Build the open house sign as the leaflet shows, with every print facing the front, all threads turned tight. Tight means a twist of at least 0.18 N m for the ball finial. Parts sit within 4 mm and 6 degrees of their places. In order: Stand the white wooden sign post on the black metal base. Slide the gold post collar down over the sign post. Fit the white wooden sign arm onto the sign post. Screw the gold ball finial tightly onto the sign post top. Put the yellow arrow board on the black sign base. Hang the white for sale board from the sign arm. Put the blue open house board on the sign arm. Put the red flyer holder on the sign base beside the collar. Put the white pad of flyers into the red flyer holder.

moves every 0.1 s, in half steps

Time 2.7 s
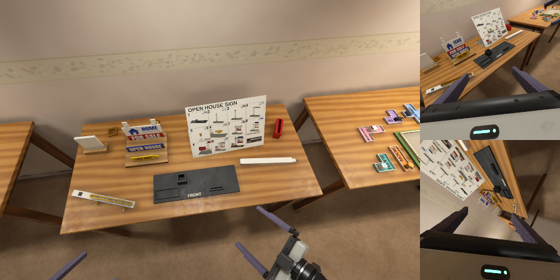C560 R533677269438544566449541425128e600715204 L415687241545551573586496450128e358712154

hold
B503500498
B511500494
B522500488
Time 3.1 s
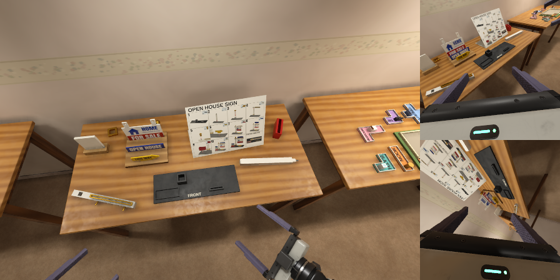C560 R534677271439544566448541425128e600715204 L415687244546551573586497449128e357712157

B533499482
B542499477
R501502502 B550499473
B557499469
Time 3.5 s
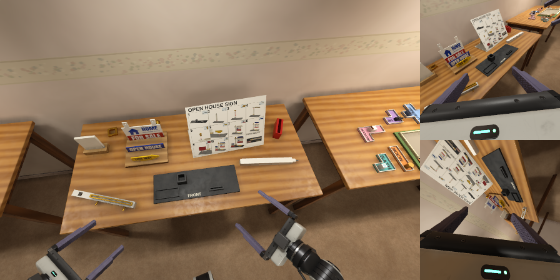C560 R536677285444544571442541429128e597715213 L415687267551551569582497443128e352712182

B562498466
L501500502 B565498464
B566498464
B566498464
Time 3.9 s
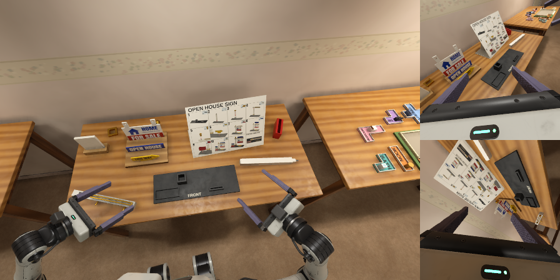C560 R541677306452544576435541436128e594715227 L419687301558551563575496434128e347712222

B564497465
B560498467
B554498470
B547499474
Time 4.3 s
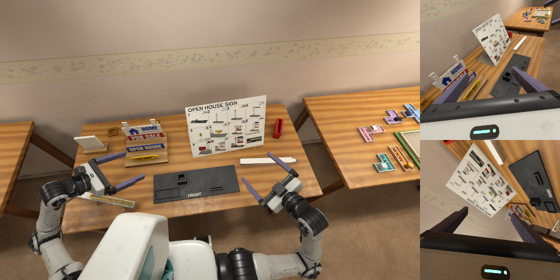C560 R547677324460544580429541443128e593715240 L426687331564551557568496427128e346712261

B538499478
B529500484
R499498498 B518500490
B508500495
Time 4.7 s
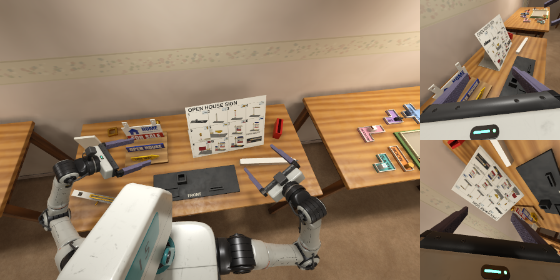C560 R551677332464544582427541446128e593715247 L430687344567551554565496424128e348712281

B502500492
B501500480
B502500464
R502500499 B503500450
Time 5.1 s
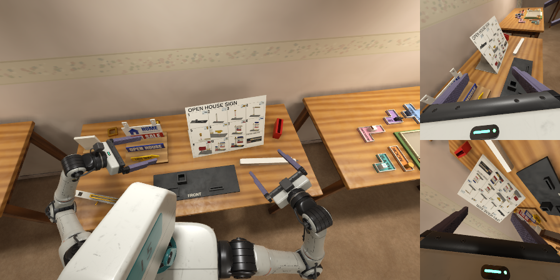C560 R558677325470544585423541452128e593715240 L438687347571551549559496419128e351712288

R503500498 L503500500 B504500439
B505500433
B506499430
B505499432
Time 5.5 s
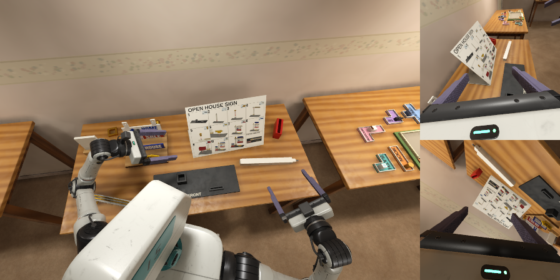C560 R578677304490544589414541470128e591715211 L466687352580551532539496408128e369712317

B504500437
B504500446
B503500458
B502500472
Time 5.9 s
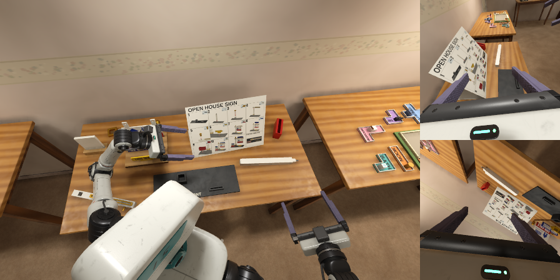C560 R586677290501544590411541482128e588715198 L481687352583551521527496404128e379712329

R498500501 L497500500 B501500488
R498500504 L496500501
hold
hold
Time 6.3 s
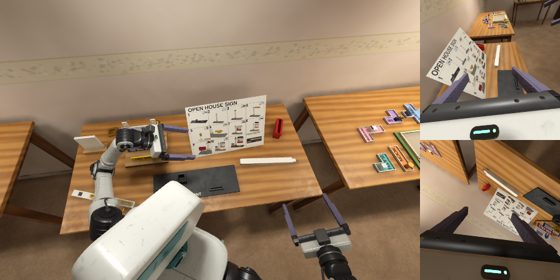C560 R586677290502544590410541482128e588715196 L481687352583551521526497403128e381712331

hold
R499512508501494502460
R501526517501484504460
R502542529501476507460
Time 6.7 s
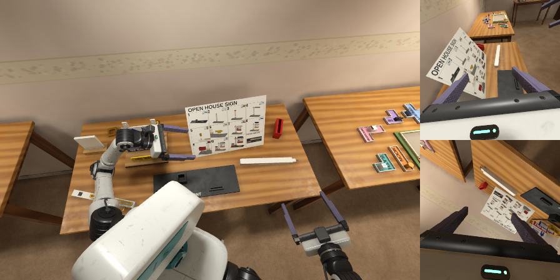C560 R586683293491543590412538473114e585718196 L481687352583551521526497403128e381712331

R502556539502468509500
R503568553499462508460
R505574565493458508462
R505568569490462503500
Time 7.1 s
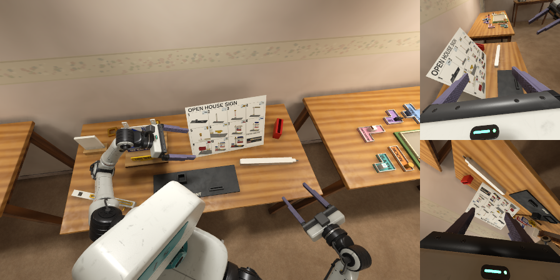C560 R586696305465545582420532449088e587718198 L481687352583551521526497404128e381712331

R508560569487468500500e551428524
R511548563486474495500e553412522
R512532549487484493500
R511518540490492490500
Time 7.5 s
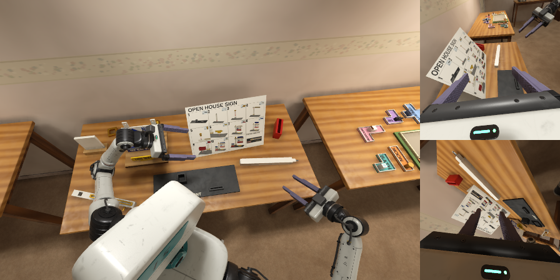C560 R588706317453554570432528433054e597702204 L481687352583551521526497404128e381712331

R511514537491494492500e524458537
R513514536491492492500e516492556
R512514539490492490500e511510570
R511516547488492484500
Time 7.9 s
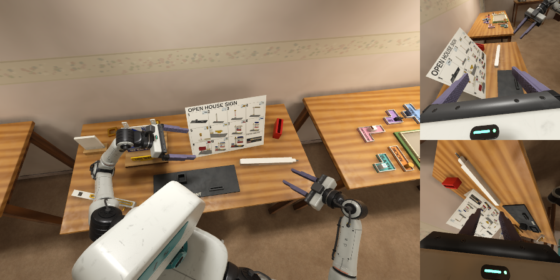C560 R591709325453562563438528426054e601698215 L481687352583551521526497404128e381712331

R514516557485492481500
R515514562483492478500
R513516569482490473500
R509522584480484467500
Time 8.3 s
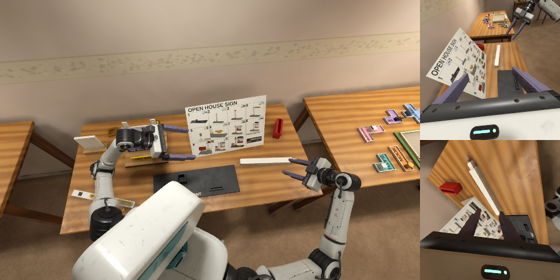C560 R593713339461577550450527418054e600698239 L481687352583551521526497404128e381712331

R500528588479476466500
R484530581480470467500
R469534564484464472500
R457540549487458477500
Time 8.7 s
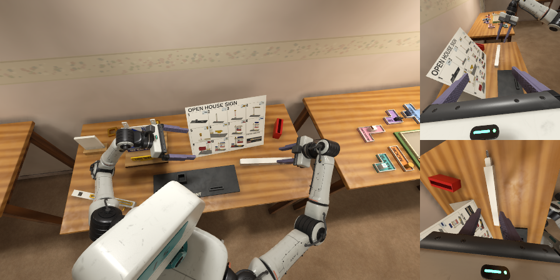C560 R589720355470591528478523405054e591689267 L481687352583551521526497404128e381712331

R451546535488460481500
R455550527492466486500
R466554521495474491500
R484558512498486494500
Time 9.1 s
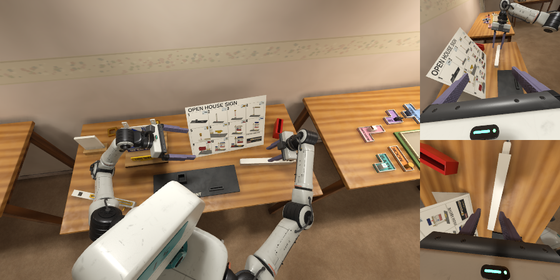C560 R580731361473595516503518402054e582687279 L481687352583551521526497404128e381712331

R495552504
R500538500500500500500
R500522500
hold
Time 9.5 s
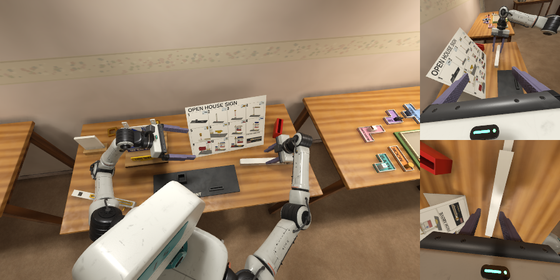C560 R580739361473595515504517402054e582691279 L481687352583551521526496403128e381712331

hold
hold
hold
R502512499
R502526499
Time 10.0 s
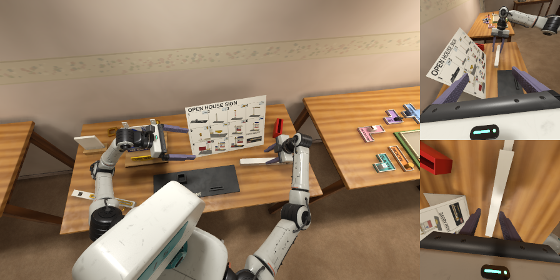C560 R580739361473595516504517402054e582691279 L481687352583551521526496403128e381712331

R499540498
R499544498
R500534500
R500522500
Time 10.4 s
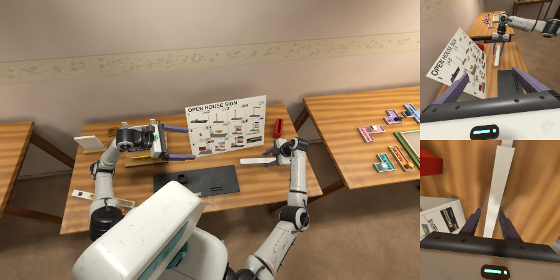C560 R580748361473595515504517402054e582695278 L481687352583551521526496403128e381712331

R500510500
R500504500
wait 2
R500500500500500500460
R500500500500500500460
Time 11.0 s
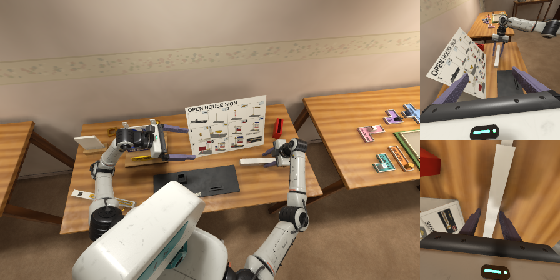C560 R580749361473595516504517402054e582696277 L481687352583551521526496403128e381712331

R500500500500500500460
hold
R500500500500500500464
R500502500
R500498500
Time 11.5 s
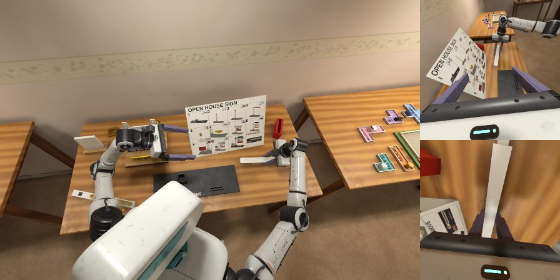C560 R580749361473595515504517402029e581696278 L481687352583551521526496403128e381712331

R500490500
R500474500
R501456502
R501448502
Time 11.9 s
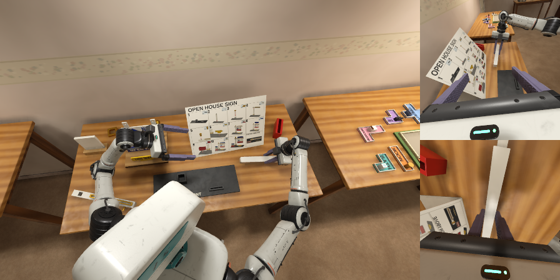C560 R580742361474595516504517402031e582693278 L481687352583551521526496403128e381712331

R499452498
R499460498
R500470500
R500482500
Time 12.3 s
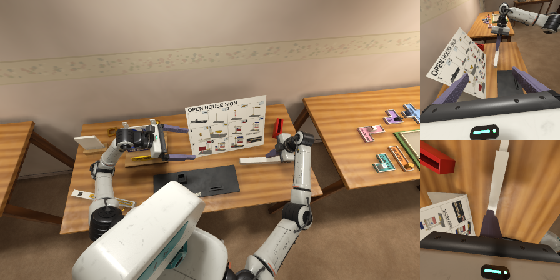C560 R580734361473595516504517402000e582689279 L481687352583551521526497403128e381712331

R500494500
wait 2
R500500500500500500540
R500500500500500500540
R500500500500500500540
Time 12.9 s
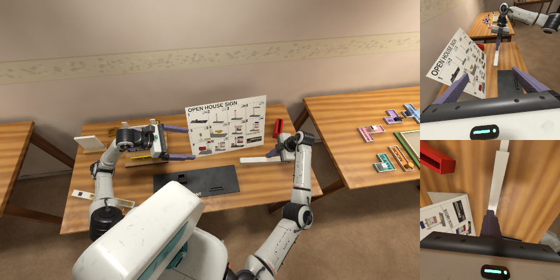C560 R580734361473595516504517402000e582688279 L481687352583551521526496403128e381712331

R500500500500500500540
R500500500500500500540
R500500500500500500531
hold
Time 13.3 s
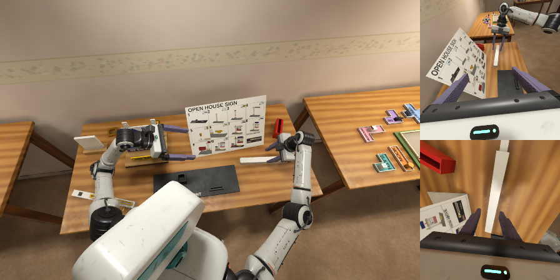C560 R580734361473595516504517402054e582688279 L481687352583551521526496403128e381712331

hold
R500502500
R500510503
R501522504
R499538506
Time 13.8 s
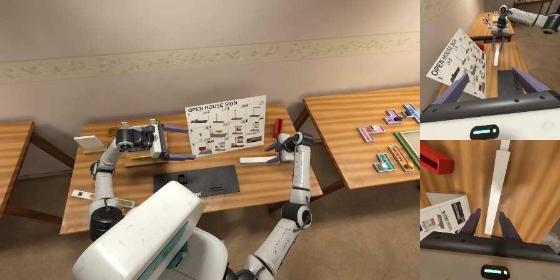C560 R580737361473595515504517402054e582689279 L481687352583551521526496403128e381712331

R501548507
R501548504
R501542502
R500532500
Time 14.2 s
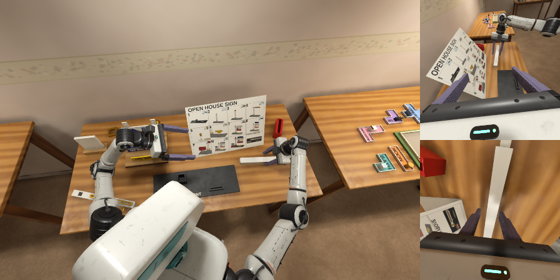C560 R580747362473595515504517402054e581693279 L481687352583551521526497403128e381712331

R500520500
R500508500
R500504500
hold
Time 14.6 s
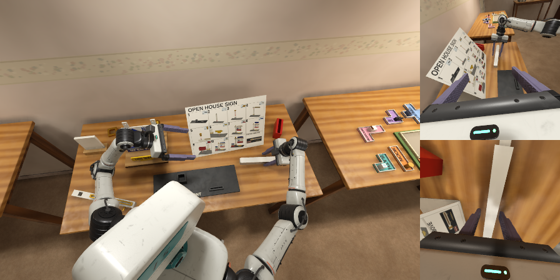C560 R580749362473595515504517402054e580694279 L481687352583551521526497403128e381712331

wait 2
R500498500500500500460
R500498500500500500460
R500500500500500500460
hold
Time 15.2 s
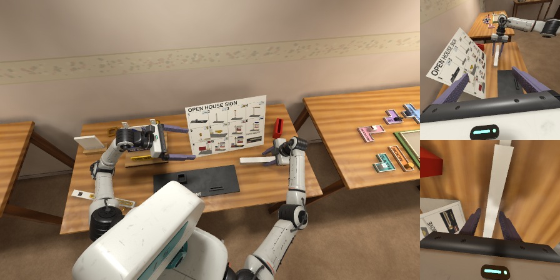C560 R580749362473595515504517402044e580694279 L481687352583551521526496403128e381712331

hold
R500500500500500500466
hold
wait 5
R500492500
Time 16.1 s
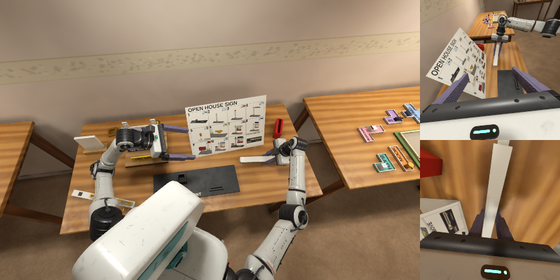C560 R580749362473595515504517402030e580694279 L481687352583551521526496403128e381712331

R500480500
R500464500
R500454500
R500448500
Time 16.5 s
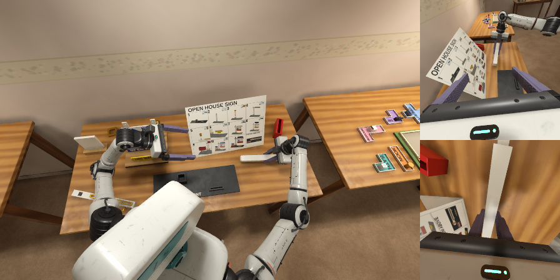C560 R580743362473595515504517402030e581691279 L481687352583551521526496403128e381712331

R500450500
R500462500
R500476500
R500488500
